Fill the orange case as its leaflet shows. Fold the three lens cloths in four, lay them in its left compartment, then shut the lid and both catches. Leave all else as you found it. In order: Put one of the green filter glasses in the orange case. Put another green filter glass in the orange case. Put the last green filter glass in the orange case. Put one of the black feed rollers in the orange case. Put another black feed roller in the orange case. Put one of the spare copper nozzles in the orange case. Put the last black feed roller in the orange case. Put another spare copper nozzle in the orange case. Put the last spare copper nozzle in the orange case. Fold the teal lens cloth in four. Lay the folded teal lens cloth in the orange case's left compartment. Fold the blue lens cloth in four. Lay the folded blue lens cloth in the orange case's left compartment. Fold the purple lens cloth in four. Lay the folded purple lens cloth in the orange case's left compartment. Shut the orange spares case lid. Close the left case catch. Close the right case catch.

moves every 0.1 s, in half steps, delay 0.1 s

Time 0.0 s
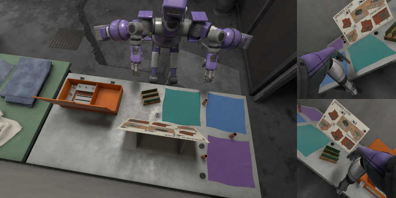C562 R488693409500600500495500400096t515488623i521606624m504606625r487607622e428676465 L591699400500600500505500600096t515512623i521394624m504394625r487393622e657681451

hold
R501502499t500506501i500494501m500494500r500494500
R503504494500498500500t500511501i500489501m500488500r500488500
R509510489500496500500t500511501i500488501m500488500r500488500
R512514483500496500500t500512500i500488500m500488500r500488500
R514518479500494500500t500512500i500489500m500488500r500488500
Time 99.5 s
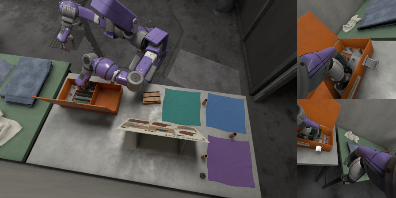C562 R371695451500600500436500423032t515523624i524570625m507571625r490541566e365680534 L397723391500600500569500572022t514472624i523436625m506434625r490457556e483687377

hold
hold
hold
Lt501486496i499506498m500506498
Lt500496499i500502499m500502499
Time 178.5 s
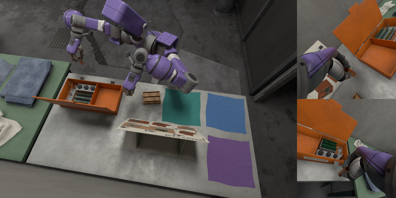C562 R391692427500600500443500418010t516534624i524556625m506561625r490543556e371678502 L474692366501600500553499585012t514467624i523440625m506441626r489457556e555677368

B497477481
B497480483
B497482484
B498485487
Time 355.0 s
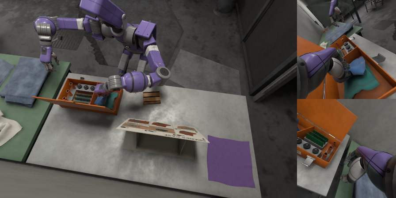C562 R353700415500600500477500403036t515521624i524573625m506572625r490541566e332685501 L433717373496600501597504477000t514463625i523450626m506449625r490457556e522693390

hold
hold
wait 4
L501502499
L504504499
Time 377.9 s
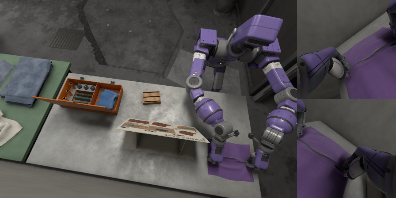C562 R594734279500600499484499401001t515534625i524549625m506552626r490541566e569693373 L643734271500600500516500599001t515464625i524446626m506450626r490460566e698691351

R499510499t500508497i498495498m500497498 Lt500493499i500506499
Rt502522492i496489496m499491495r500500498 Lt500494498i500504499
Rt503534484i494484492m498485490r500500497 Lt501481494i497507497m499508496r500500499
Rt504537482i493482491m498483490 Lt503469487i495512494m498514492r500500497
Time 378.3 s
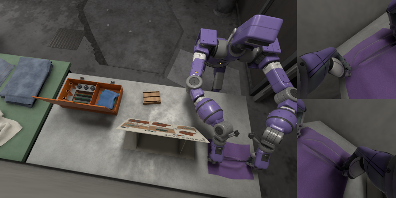C562 R594734279500600500484500401000t515536625i525549625m506550625r490541565e569693373 L643734271500600500516500599000t515464626i525449626m506451626r490460566e698691351

Rr500500497 L501510499t505461481i494517492m497518489
R497508500r500500497 Lr500500497
Lm497517489r500500497
Rr500500497 L501510499t504463481
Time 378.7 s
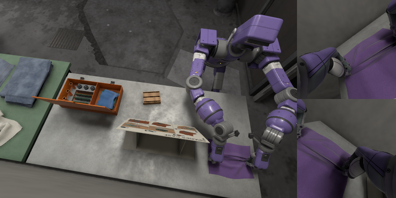C562 R594734279501600499484500401000t514537625i524548625m506549625r490541561e569693373 L643734271500600500516500599000t516461625i525451625m507452626r490460563e698691351

R497510500 Lr500500497
Rr500501497 Lr500499497
Rt505535483
Rr500501498 Lr500499498
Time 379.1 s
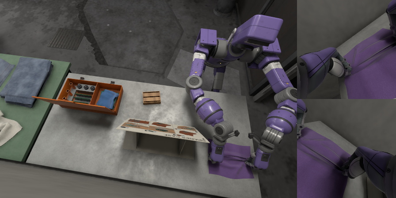C562 R594734279501600499484499401000t514537625i524548625m506549625r490541558e569693373 L643734271500600500516500599000t516461625i526451625m507452626r490459559e698691351

Rr500501499 Lr500499498
hold
Rr500501499 Lr500499499
Lr500499499
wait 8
R496502498 L503504497
R496494498 L503496497
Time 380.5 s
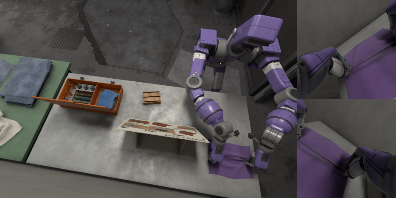C562 R594734279501600499484499401000t515537625i524548625m506549625r490543556e569693373 L643734271500600500516500599000t516461625i526451625m507452626r490457556e698691351

R497482500 L501482499
R499468501 L503468500i493514493
R499458501 L503458500
R499456499 L501454499i493514493
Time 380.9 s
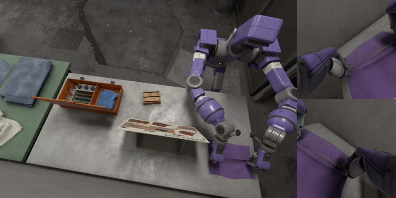C562 R594730279500600500484500401000t515538624i524548625m506549625r490543556e569691373 L643731271500600500516500599000t516461625i526452625m507452626r490457556e698689351

R497454500 L501454499t504463481
R497452500 L500452500
R497452500i493483492 L501452501i494516492
R499452501 L503454500
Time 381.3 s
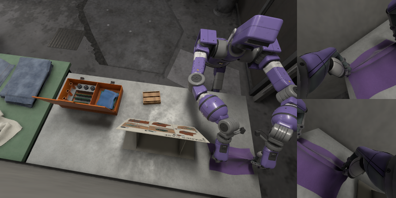C562 R594720279500600500484500401000t515538624i525548625m506549625r490543556e571686373 L643719271500600500516500599000t515460625i524450625m506453625r490457556e696685351

R498454504 L503456503e498472504
R500458508 L502458509
R501462516 L504462516
R502466523 L506466521
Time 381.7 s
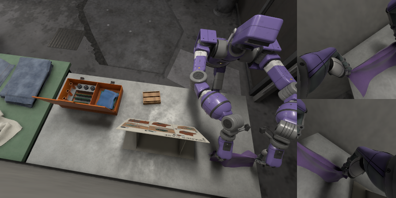C562 R594710280500600500484500401000t515538624i524547625m506549625r490543556e572681373 L643710273500600500516500599000t515460625i524450625m506453625r490457556e696680352

R503472530 L506472530
R503476535 L507476534
R504480540 L507478540
R504482543 L508480541
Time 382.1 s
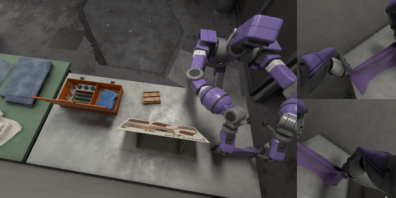C562 R595704287500600499484499401000t515538624i524547625m506549625r490543556e566678375 L644704279500600499516501599000t515460625i524450625m506453625r490457556e701677353

R504484540 L510484540
R503484535 L507486534
R503488527 L505488526
R501492518 L504492519
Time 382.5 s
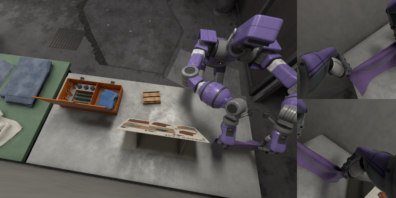C562 R597701295500600499484499401000t515538624i524547625m506549625r490543556e560677378 L646701287500600499516501599000t515460625i524450625m506453625r490457556e707676354

L504496510
hold
R499500501
hold
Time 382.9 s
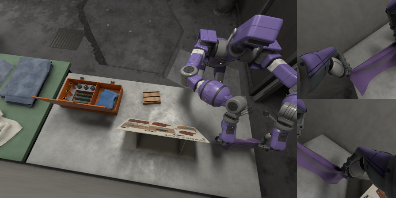C562 R597700296500600500484500401000t515538624i524547625m506549625r490543556e559677379 L646700289500600500516500599000t515460625i524450625m506453625r490457556e709676355

hold
hold
hold
hold
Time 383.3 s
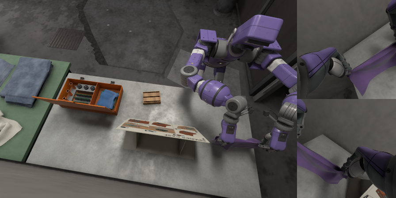C562 R597700296500600500484500401000t515538624i524547625m506549625r490543556e559677379 L646700289500600500516500599000t515460625i524450625m506453625r490457556e709676355

hold
hold
hold
hold
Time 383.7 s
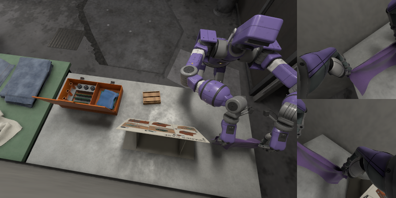C562 R597700296500600500484500401000t515538624i524547625m506549625r490543556e559677379 L646700289500600500516500599000t515460625i524450625m506453625r490457556e709676355

hold
hold
hold
hold
hold
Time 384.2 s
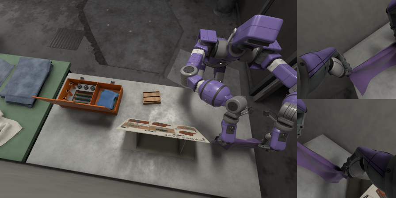C562 R597700296500600500484500401000t515538624i524547625m506549625r490543556e559677379 L646700289500600500516500599000t515460625i524450625m506453625r490457556e709676355

hold
hold
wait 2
R499506501 L501506501e506494503
R498512504499500501500 L501512504497500500500e510498502
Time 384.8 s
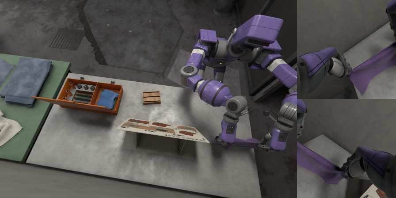C562 R597700296500600500484500401000t515538624i524547625m506549625r490543556e559677379 L646700289500600500516500599000t515460625i524450625m506453625r490457556e709676355

R498520507496500501500 L503520506494500500500
R500528508493500501500 L504528507493500501500
R501532513491500502500 L504530513491500502500
R501532518491502502500 L505532517491500502500
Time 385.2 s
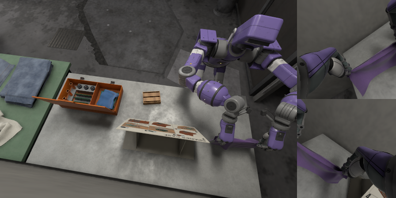C562 R597703297500600497484498401000t515538624i524547625m506549625r490543556e556679380 L646703289500600497516503599000t515460625i524450625m506453625r490457556e712677355

R502530526491502502500 L505530523492500500500
R502528528493500501500 L506528527493500501500
R502526531493500501500 L506526533493500501500
R504526534493500501500 L507524534493500501500
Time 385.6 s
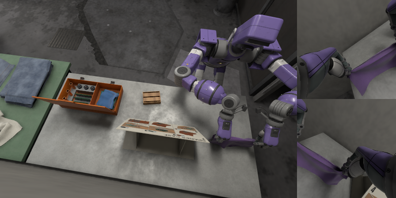C562 R598710302498600490484490402000t515538624i524547625m506549625r490543556e551683383 L647710294499600490516510598000t515460625i524450625m506453625r490457556e717681357

R504524534 L509526533493500501500
R503524533496500501500 L507526531494500500500
R503526533493500501500 L506524533494500500500
R503524533493500501500 L506524533493500501500e524508511
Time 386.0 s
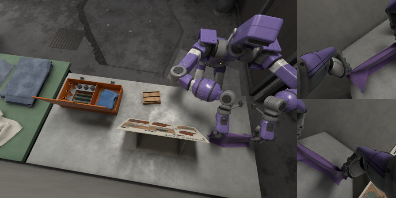C562 R599715309498599486484486402000t515538624i524547625m506549625r490543556e546686386 L648715301498599485515515598000t515460625i524450625m506453625r490457556e723684359

R504524534494500503500 L506524533493500501500
R504524534494500503500 L509524533493500501500
R503524533493500501500 L507526534494502500500
R503524533493500501500 L507526534494502500500
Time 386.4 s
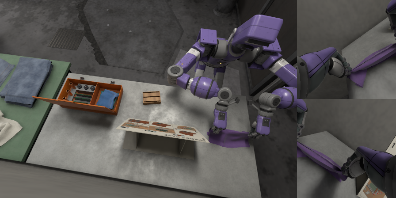C562 R600719315496598481484481403000t515538624i524547625m506549625r490543556e542690389 L649719307497598480515520597000t515460625i524450625m506453625r490457556e727687361

R503524533493500501500 L506524533493500501500
R504524534 L507524531493498501500
R504524534496500501500 L507524531493500501500
R503524533493500501500 L506522533
